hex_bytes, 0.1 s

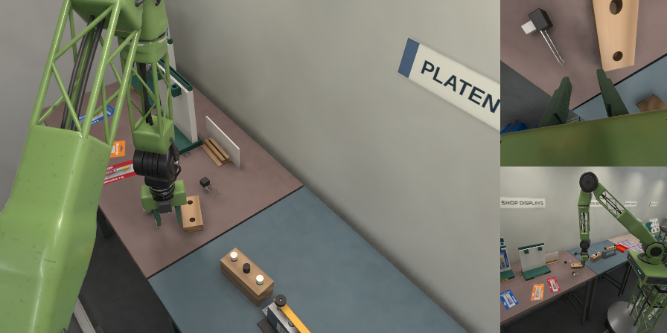R -214 968 725, 0 100 0, 98 0 20, 44. Base. Camera 1844, 1 72 70, 100 -1 0

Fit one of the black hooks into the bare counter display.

82E80880080F7DA855A76800800800
